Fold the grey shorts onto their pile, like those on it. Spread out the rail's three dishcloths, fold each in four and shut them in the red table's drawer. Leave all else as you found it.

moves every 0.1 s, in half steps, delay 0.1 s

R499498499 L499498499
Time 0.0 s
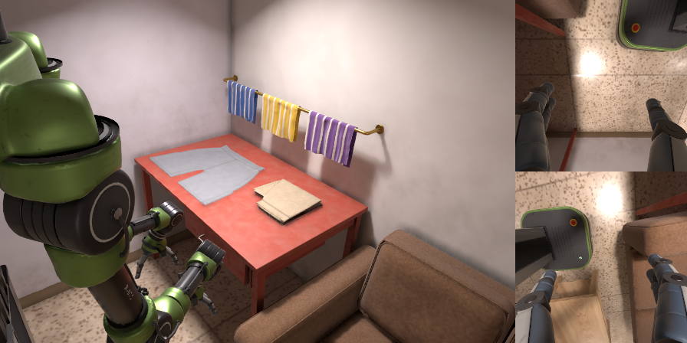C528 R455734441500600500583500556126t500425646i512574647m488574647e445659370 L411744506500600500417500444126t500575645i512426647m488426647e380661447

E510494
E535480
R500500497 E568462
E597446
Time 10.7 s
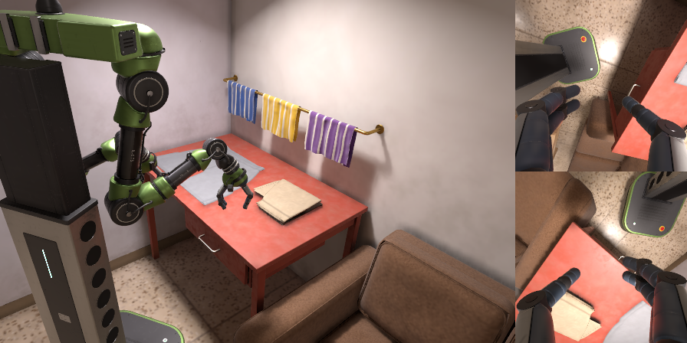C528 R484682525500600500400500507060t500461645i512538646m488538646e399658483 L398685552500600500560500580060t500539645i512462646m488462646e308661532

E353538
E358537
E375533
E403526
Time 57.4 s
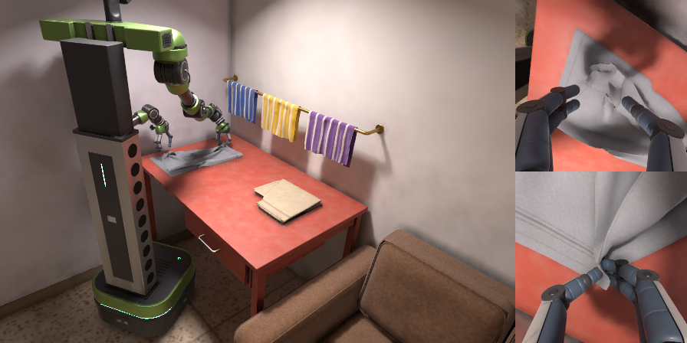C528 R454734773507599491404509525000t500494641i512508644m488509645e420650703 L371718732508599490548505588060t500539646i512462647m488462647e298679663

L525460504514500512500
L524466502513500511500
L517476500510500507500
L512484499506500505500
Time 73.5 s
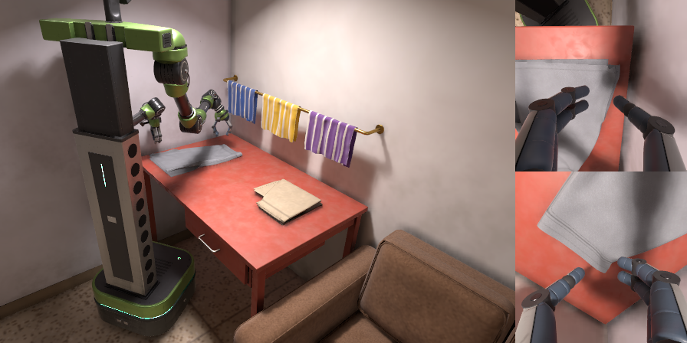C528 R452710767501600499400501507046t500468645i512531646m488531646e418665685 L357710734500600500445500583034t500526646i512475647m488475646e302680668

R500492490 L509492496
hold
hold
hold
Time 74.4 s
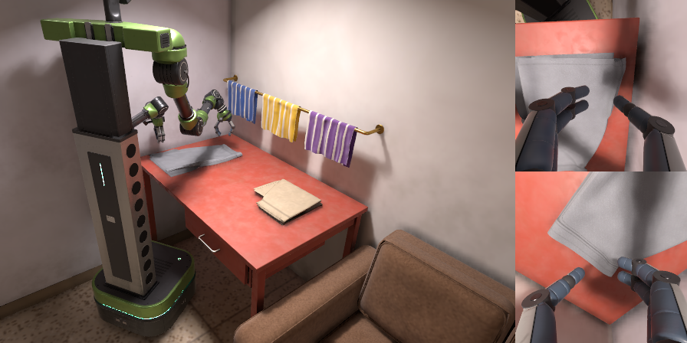C528 R458709761500600499401500510046t500468645i512531646m488531646e420666681 L363709733500600500449500586034t500526646i512475647m488475646e304680670

B500501436
B501501433
B501501435
L499500499 B500501441
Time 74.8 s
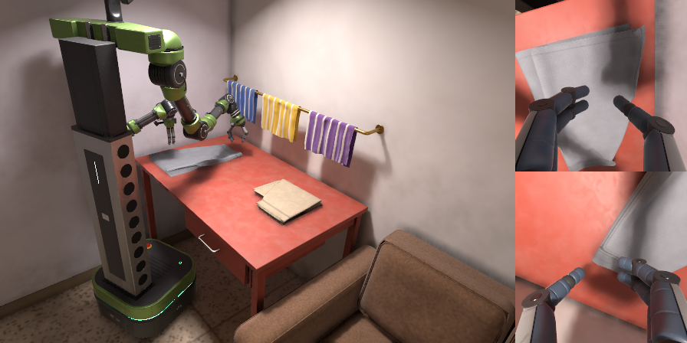C528 R479709739500600500404500529046t500468645i512531646m488531646e427666668 L382709729500600500466500594034t500526646i512475647m488475646e311680678

B500501452
B500501468
B500501485
hold
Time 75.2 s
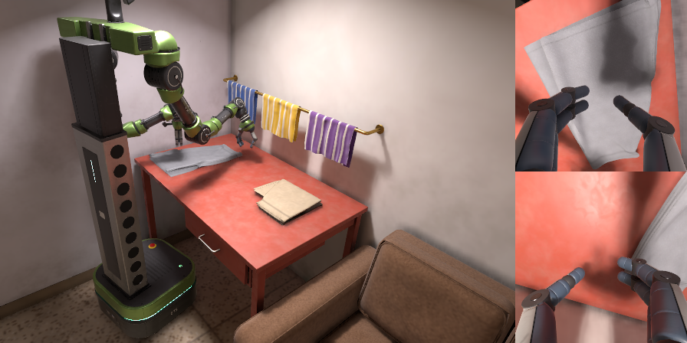C528 R491709722500600500408500540046t500468645i512531646m488531646e431666657 L393709725500600500478500597034t500526646i512475647m488475646e318680684

hold
hold
hold
hold
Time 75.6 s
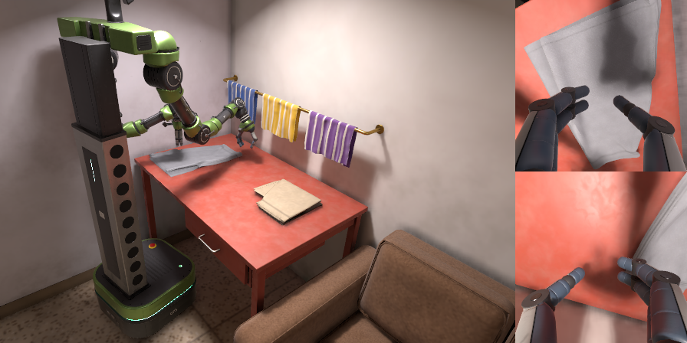C528 R491709722500600500409500540046t500468645i512531646m488531646e431666657 L393709725500600500478500598034t500526646i512475647m488475646e318680684

R498500499500498500500t500502500i500499500m500499500 L503498502500502500500t500505500i500495500m500495500
R496500502500496500500t500505499i500496499m500496499 L509498508500504500500
R494504506500492500500t500502500i500499500m500499500 L518500517500506500500
R493504507500488500500t500499500 L526500522500508500500
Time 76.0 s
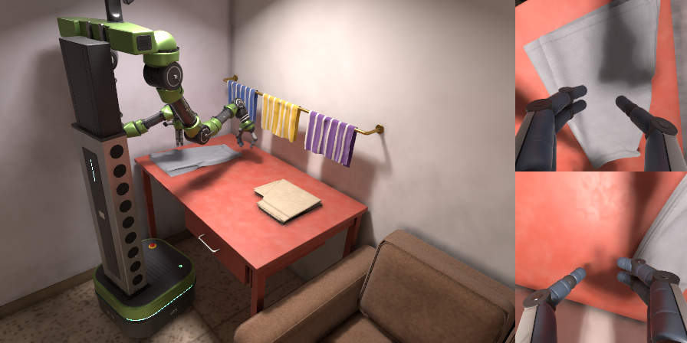C528 R491709723500600500408500539042t500470645i512529646m488529646e431666657 L394709726500600500479500598042t500530646i512471647m488471647e319680684

R493508510499484502500 L536500529500512500500
R491508513501480503500 L543500533500516500500
R489510517501476503500 L550500540501518498500
R488512518502474501500 L556500546501520498500
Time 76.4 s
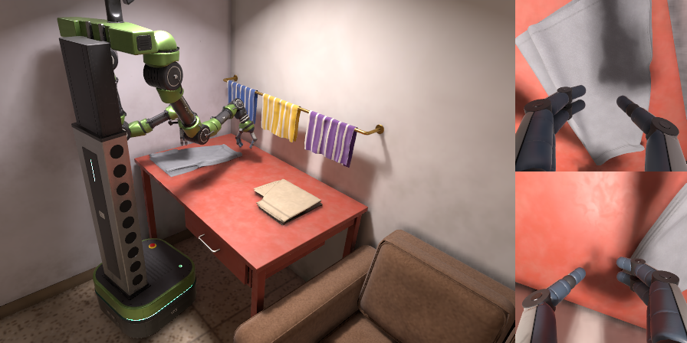C528 R490711725499600499404499529044t500469645i512530646m488530646e430666657 L400709731499600499487501599044t500531646i512470647m488470647e325680686

R487514520502472501500 L560502551501522498500
R487516520501470503500 L561502552501524498500
R487516520499470502500 L561504550501524498500
R486514522499470502500 L559504548501524498500
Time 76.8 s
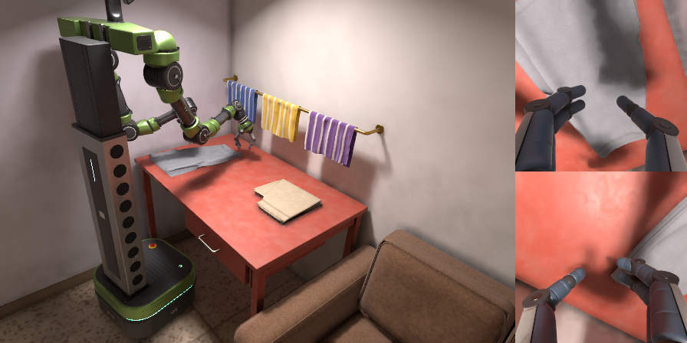C528 R487714729497600499401497510044t500469645i512530646m488530646e429667657 L413710741500600499502501600044t500531646i512470647m488470647e336678691

R486514522501470503500 L559504548501522498500
R486514522501470503500 L557504547501522498500
R484514521501470503500 L556506546501524498500
R486514522502470501500 L554508545501524498500
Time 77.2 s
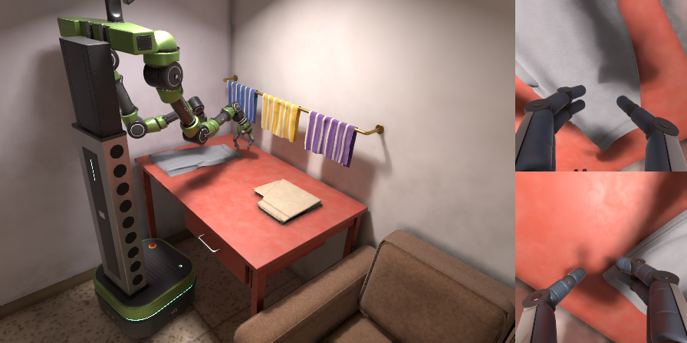C528 R485716733496600498400496494044t500469645i512530646m488530646e429667657 L422711749500600499515501599044t500531646i512470647m488470647e343677695

R486514522502470501500 L552508544501524498500
R487514520501470503500 L554506542501522498500
R487514520501470503500 L551508543501522498500
R486514522501470503500 L550510540501524498500
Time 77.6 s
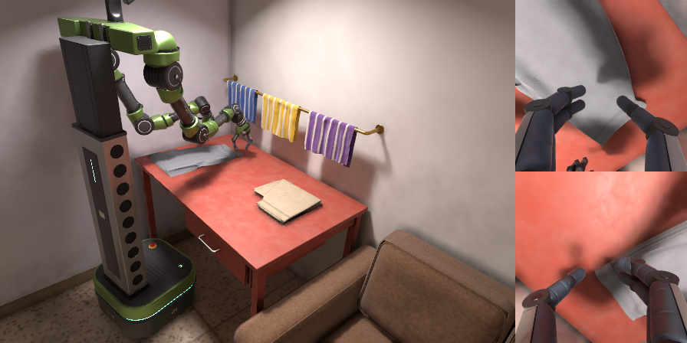C528 R483719737495600497403495475044t500469645i512530646m488530646e428667657 L432713757500600499529501596044t500531646i512470647m488470647e351674700

R486514522501470503500 L549512539500526500500
R486514522501470503500 L548514536497526501500
R486514522501470503500 L548520536496526502500
R486514522502470501500 L547526534496526502500
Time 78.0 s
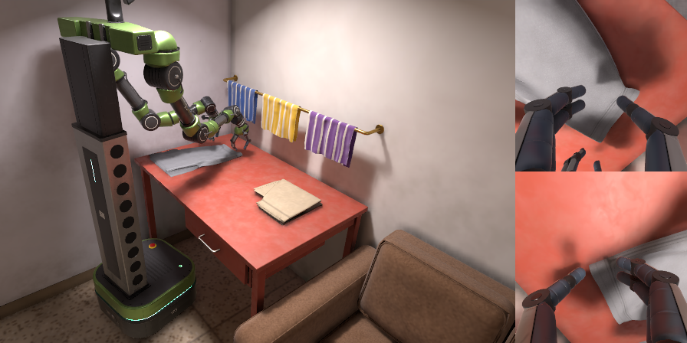C528 R481722741494600496410493458044t500469645i512530646m488530646e428666659 L441715764499600498543502590044t500531646i512470647m488470647e358669706

R487514520502470501500 L547530531496526502500
R487514520502472501500 L543532529494524501500
R488512518501474503500 L538532525494522501500
R489510517499476502500 L532530521496520502500
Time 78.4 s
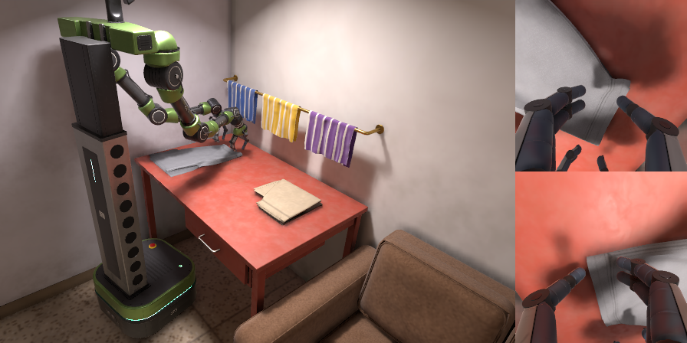C528 R479725745494600495419492442044t500469645i512530646m488530646e428665660 L449721770496600495557506582044t500531646i512470647m488470647e366663712

R491508513499480502500 L528524516497516501500
R491506511502484501500 L523520513497514501500
R493504507502488501500 L516514508498510499500
R495502504 L509510504500508500500
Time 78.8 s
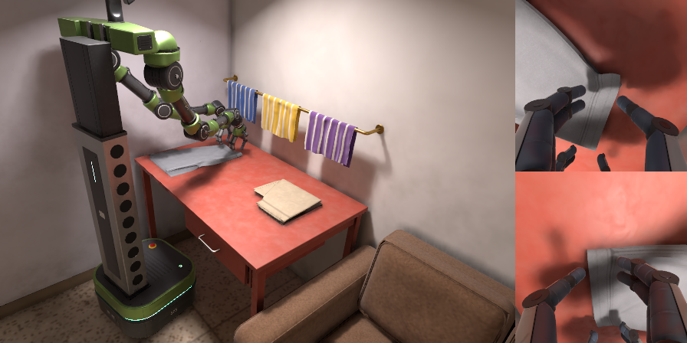C528 R477727747493600494426491433044t500469645i512530646m488530646e429664661 L454726773494600493565509576044t500531646i512470647m488470647e373657717

R497500501500496500500
L500500500
hold
R498498499
L498498499
hold
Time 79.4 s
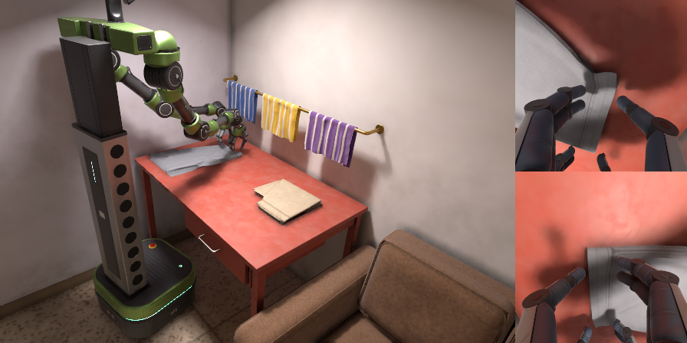C528 R477727748493600494428491431044t500469645i512530646m488530646e429664662 L455727774494600494567509574044t500531646i512470647m488470647e374655718

R498500499 L498500499
R498502499 L498502499
R498506499 L498506499
R498510499 L498510499
R498516499 L498514499
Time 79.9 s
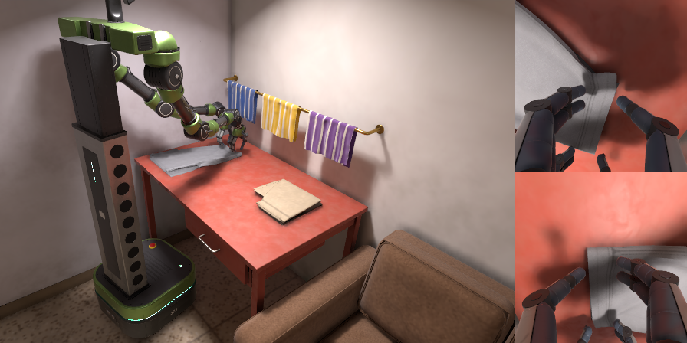C528 R477728748493600494428491431044t500469645i512530646m488530646e429664662 L455728774494600494567509574044t500531646i512470647m488470647e375655719

R498518499 L498518499
R499520497 L498520499
R499520497 L498520499
R499520497 L498520499
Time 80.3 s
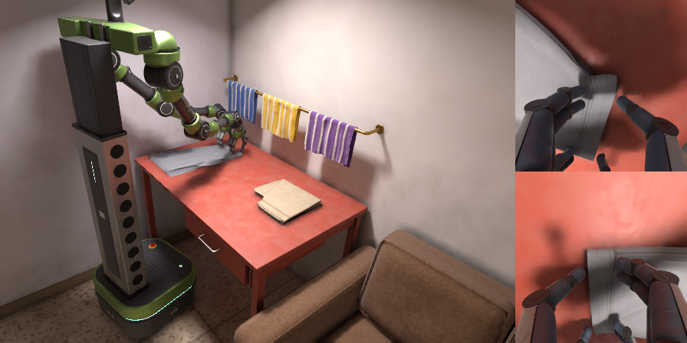C528 R477732748493600494428491431044t500469645i512530646m488530646e429664662 L456732774494600494567509574044t500531646i512470647m488470647e376654719

R497520498 L498520499
R497518498 L497516501
R497516498 L497514501
R498510499 L496510499
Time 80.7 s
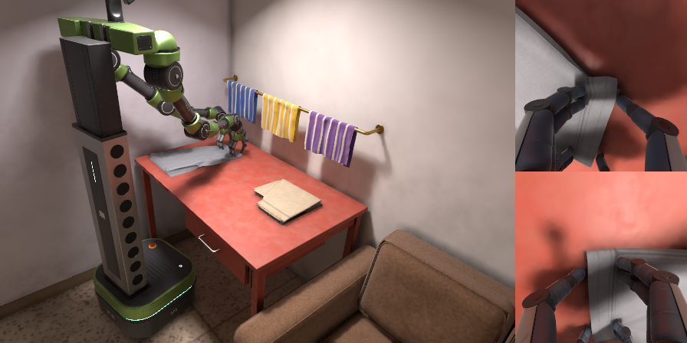C528 R477735748493600494428491431044t500469645i512530646m488530646e429663663 L456735774494600494567509574044t500531646i512470647m488470647e377652720

R498506499 L497508498
hold
hold
Rt500500501i500500501 Lm500501500
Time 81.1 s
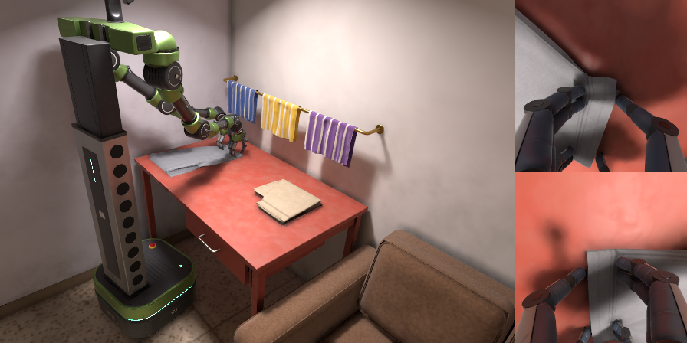C528 R477736748494600494428491431044t500469645i512530647m488530646e430663663 L456736774494600494567508574044t500530645i512469647m488469647e378651721

Li500501499
Rm500501501
Rt500501500 Lt500499500i500503499m500503500
Rt500504499i500497499m500497500 Lt500496500
Rt500508498i500493499m500494499 Lt500491498i500507499m500506499
Rt500510497i500491498m500492498 Lt500486496i500510498m500510497
Rt500498500i500499500m500499500 Lt500502501i500500501m500502500
Rt500495502 Lt500507502
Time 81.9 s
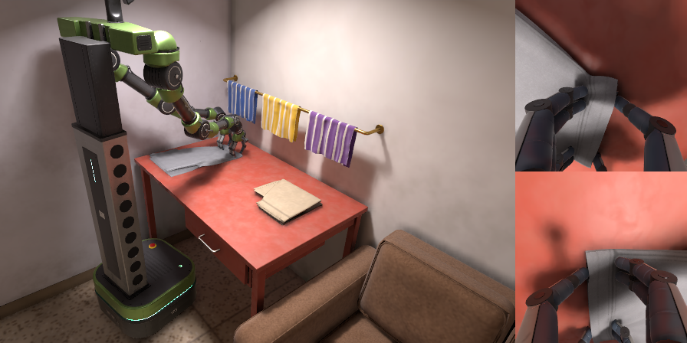C528 R477736748493600494428491431034t500476644i512527646m488527646e430663663 L456736774494600494567508574032t500523644i512474645m488473646e378651721

Rt500494502i500503501m500503501 Lt500510503i500495502m500498502
Rm500503501 Lm500498501
R499504497t500501500i500499500m500499500 Lt500502501i500500501m500501501
Rt500506499i500496500m500496500 Li500501500
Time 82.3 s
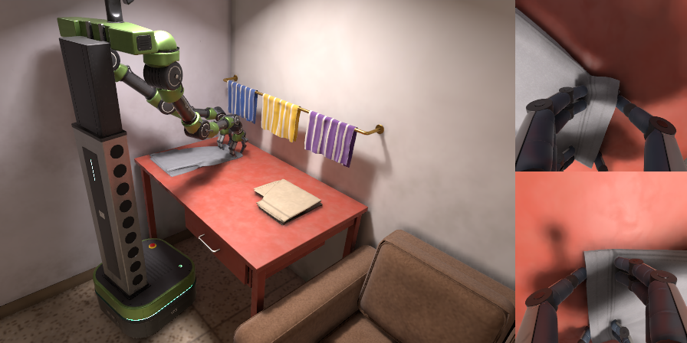C528 R477736748493600494428491431038t500473645i512527646m488527646e430663663 L456736774494600494567508574037t500527645i512472647m488472646e378651721

Rt500510498i500493499m500492499 Lm500502501
Rt500510497i500492498 Li500501500m500502500
Rt500512496i500489497m500489497 Lt500497499i500503499m500503499
Rt500507498i500492498m500492498 Lt500491498i500507498m500507498
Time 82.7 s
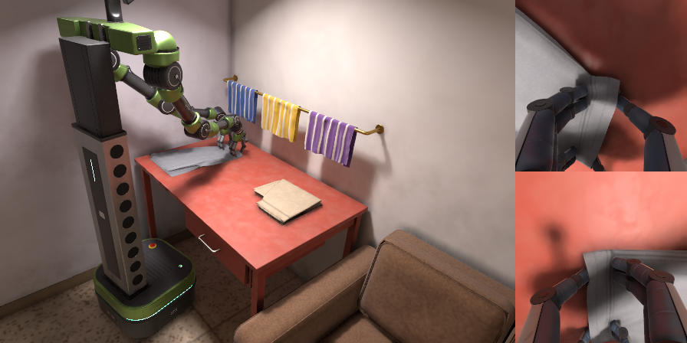C528 R477736748493600494428491431024t500481643i512523645m488523646e430663663 L456736774494600494567508574037t500527646i512473647m488474647e378651721

R500504500t500502500i500496500m500495499 Lt500486496i500511497m500511497
Rt500497502i500499501m500498501 Lt500487496i500510497
Rm500499501 Lt500487495i500512497m500512497
Rt500495502i500501501m500501501 Lt500493498i500508499m500509499
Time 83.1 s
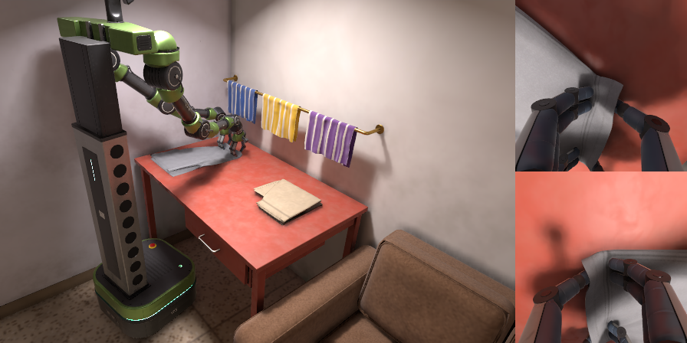C528 R477736748493600494428491431018t500484643i512519645m488519645e430663663 L456736774494600494567509574016t500514642i512482644m488481645e378651721

Rt500497502i500503502 Lt500495499i500506499m500508499
Rt500501500i500500501m500499500 Lt500499501i500504500m500505500
Rt500506498i500496499m500496499 Lt500501502i500502501m500503500
Ri500496499m500495499 L498502499500500500500t500503502i500500501m500501500
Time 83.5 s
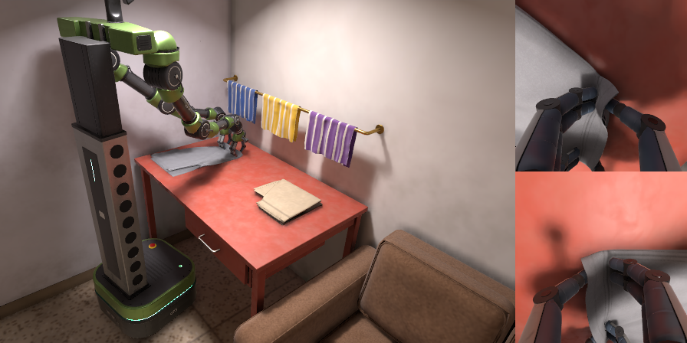C528 R477736748493600494428491431019t500483644i512519645m488519645e430663663 L456736774494600494567509574007t500510641i512486644m488485645e378651721

Rt500509497i500493498m500492498 Lt500503502m500501501
Rt500510496i500491498m500490497 Lt500503502i500500501
Rt500509497 Lt500503502i500499501m500500501
Rt500511496i500489497m500489497 Lt500499500i500502500m500503500
